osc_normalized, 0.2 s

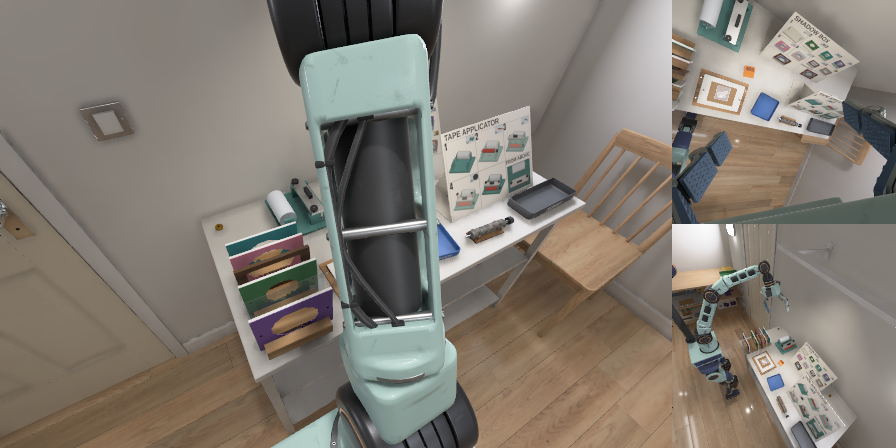R 521 -236 652, 18 -40 -90, 59 -69 43, 138. Base. Head -28 46. Camera -9 97 767, 62 -33 -72, -47 -88 0

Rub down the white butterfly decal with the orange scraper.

[0.000, 0.000, 0.000, 0.000, 0.000, 0.000, -1.00, 0.000, 0.000, 0.000, 0.000, 0.000]
